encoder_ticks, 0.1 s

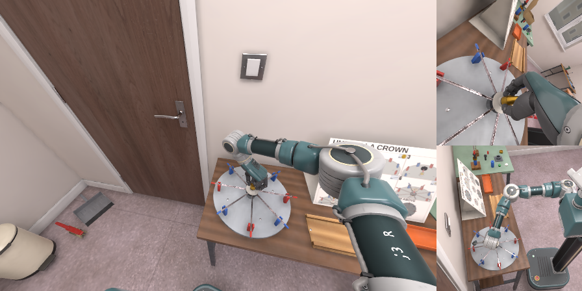R joints 89 2 -111 70 91 -109 157, 517 5 94, -16 -1 -99, -4 -100 2, 17, tips 14 29 124, 24 58 125, 6 62 125, -10 43 56, -22 42 51. Torso joints 660. Base. Camera 133 27 638, 70 26 -67, 34 -94 0
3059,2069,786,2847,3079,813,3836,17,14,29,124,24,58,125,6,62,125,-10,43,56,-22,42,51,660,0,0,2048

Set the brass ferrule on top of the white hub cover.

3057,2068,784,2847,3079,813,3833,16,14,28,124,24,59,125,6,63,125,-10,43,56,-21,41,51,659,0,0,2048
